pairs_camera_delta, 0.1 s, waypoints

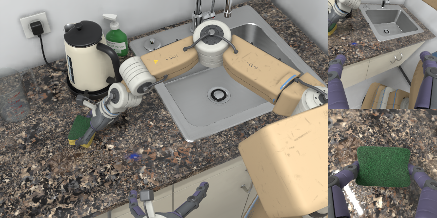R -237 62 1192, -59 42 69, 19 -76 62, 70, tips 0 -43 146, 0 44 147. L 7 166 809, 17 -38 91, 96 -16 -24, 126, tips 0 75 146, 0 -74 147. Camera 1941, -1 -62 -78

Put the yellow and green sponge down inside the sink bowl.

R: position x=+69 y=-36 z=+29 rotation rx=-0.5 ry=+6.3 rz=+5.5 grip=-15 thumb thumb_x=+0 thumb_y=+4 thumb_z=+0 index index_x=+0 index_y=-7 index_z=+0 | L: position x=+0 y=+0 z=+0 rotation rx=+0.0 ry=-0.1 rz=+0.0
